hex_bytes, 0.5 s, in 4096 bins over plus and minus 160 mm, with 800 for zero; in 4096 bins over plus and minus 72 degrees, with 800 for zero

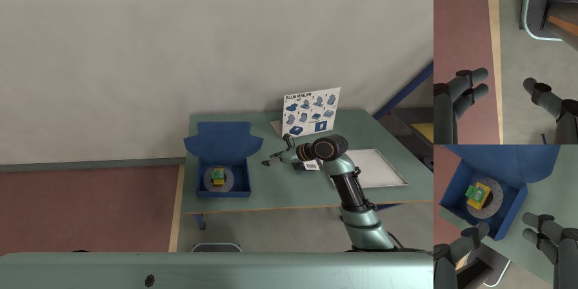R 225 535 332, -45 83 32, 82 25 51, 42, tips 0 -30 145, 12 28 146, -12 29 147. L -289 893 -273, -1 97 -24, 100 1 0, 44, tips 0 31 145, 12 -30 147, -12 -30 147. Base. Head 0 52. Camera 1595, 0 79 62, 100 0 0

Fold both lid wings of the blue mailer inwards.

8007DF7F3800800800AAE8008008008008008008008008007F67F080C800800800A5B8008008008008008008008008008F06D07FF800800
